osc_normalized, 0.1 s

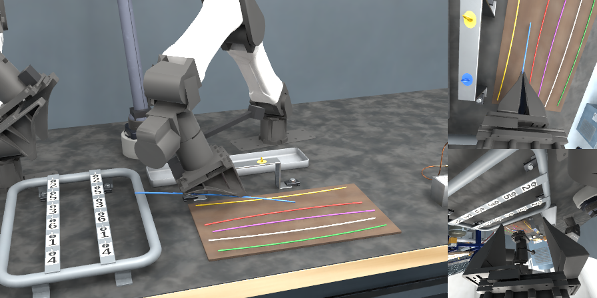R 197 -242 983, 14 56 -81, -94 34 8, 75. L 358 87 898, 8 38 -92, 99 -12 3, 1. Camera 1214 -282 1377, -86 34 -39, 37 93 -2

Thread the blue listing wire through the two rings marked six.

[0.000, 0.000, 0.000, 0.000, 0.000, 0.000, -1.00, -0.010, -0.064, -0.019, 0.020, -0.027, 0.012, 1.00]
